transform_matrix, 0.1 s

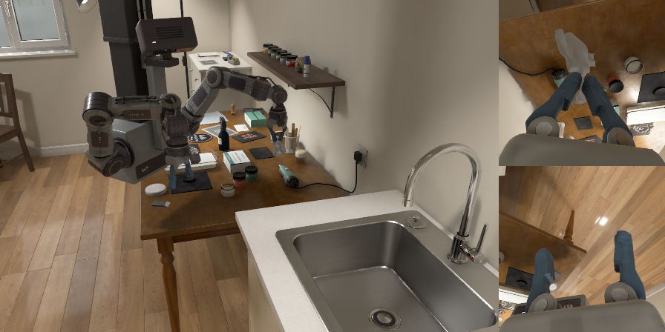R 365 -215 323, 0 0 -100, 0 -100 0, 72. L 451 273 311, -1 1 -100, -95 -33 0, 2. Base. Camera 1146 -1099 898, -47 78 -42, 86 51 -2
right matrix: 1.000 -0.001 0.000 0.365 -0.001 -1.000 -0.001 -0.215 0.000 0.001 -1.000 0.323; gripper: 0.072
left matrix: 0.326 -0.946 -0.005 0.451 -0.945 -0.326 0.008 0.273 -0.009 0.002 -1.000 0.311; gripper: 0.002
base: 0.000 0.000 0.000

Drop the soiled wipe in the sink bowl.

right matrix: 1.000 -0.001 0.001 0.365 -0.001 -1.000 -0.001 -0.214 0.001 0.001 -1.000 0.323
left matrix: 0.326 -0.946 -0.003 0.452 -0.945 -0.326 0.008 0.273 -0.009 0.001 -1.000 0.311; gripper: 0.000
base: 0.045 -0.043 0.002
